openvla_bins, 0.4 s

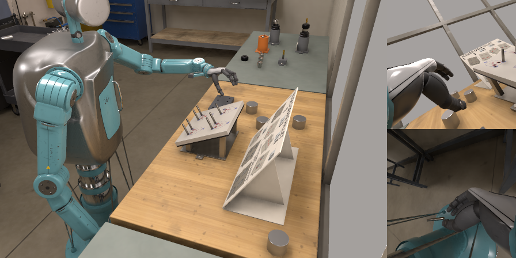R -303 409 1367, -19 -24 95, 72 63 30, 22, tips 15 28 124, 21 65 125, 4 66 125. L 159 -189 1461, 44 87 -22, -55 46 70, 72, tips 15 -3 124, 21 -90 126, 4 -90 125. Base. Camera 1620, -3 -84 -53

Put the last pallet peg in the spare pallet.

126 122 137 126 126 106 68 128 128 128 128 128 128 128 128 128 128 128 128 128 128 128 192 128 128 128 128 128 128 128 128 128 128 128 128
